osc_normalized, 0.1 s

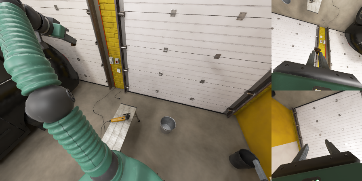R 631 -383 1308, 93 30 -21, -31 95 -1, 68. L 276 701 1779, 63 49 -61, -54 84 12, 16. Base. Head 43 45. Camera 91 56 1971, 52 49 -70, 68 -73 0

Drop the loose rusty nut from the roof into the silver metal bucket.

[0.000, 0.000, 0.000, 0.000, 0.000, 0.000, -0.23, 0.000, 0.002, -0.001, 0.000, 0.000, 0.000, 0.74, 0.183, -0.022, 0.002, 0.000, 0.000]
